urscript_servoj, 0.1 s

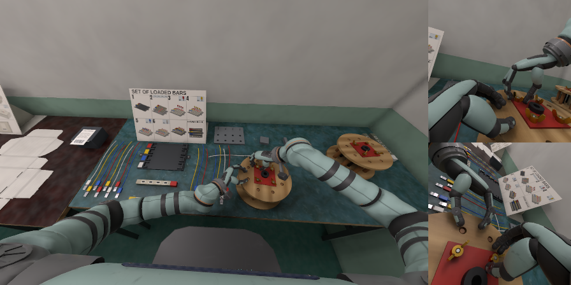R joints 26 51 -38 114 76 -69 17, 408 -166 125, 0 0 -100, 62 79 0, 23, tips 12 21 104, 20 57 106, 6 58 105. L joints 27 23 -71 102 -26 -40 147, 362 -108 117, 13 -89 -44, -98 -5 -18, 25, tips 17 -23 104, 20 -60 105, 8 -62 105. Torso joints 384. Base. Head 3 49. Camera 75 4 663, 65 3 -76, 5 -100 0
servoj([0.4595, 0.8966, -0.6672, 1.9870, 1.3323, -1.2104, 0.2946]) # right
rq_move(181) # right
set_thumb([0.012, 0.021, 0.104]) # right
set_index([0.020, 0.057, 0.106]) # right
set_middle([0.006, 0.058, 0.105]) # right
servoj([0.4713, 0.4015, -1.2326, 1.7876, -0.4452, -0.6905, 2.5721]) # left
rq_move(176) # left
set_thumb([0.017, -0.023, 0.104]) # left
set_index([0.020, -0.060, 0.105]) # left
set_middle([0.008, -0.062, 0.105]) # left
set_torso([0.384])
set_base([0.000, 0.000, 0.0000])
set_head([0.0518, 0.8482])

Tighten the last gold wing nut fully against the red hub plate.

servoj([0.5153, 0.9163, -0.6861, 1.8966, 1.5799, -1.2068, -0.0573]) # right
rq_move(174) # right
set_thumb([0.014, 0.020, 0.104]) # right
set_middle([0.005, 0.058, 0.105]) # right
servoj([0.4747, 0.3952, -1.2378, 1.7665, -0.4345, -0.6883, 2.5716]) # left
rq_move(166) # left
set_thumb([0.013, -0.020, 0.105]) # left
set_middle([0.006, -0.060, 0.105]) # left
set_base([0.000, 0.000, -0.0001])
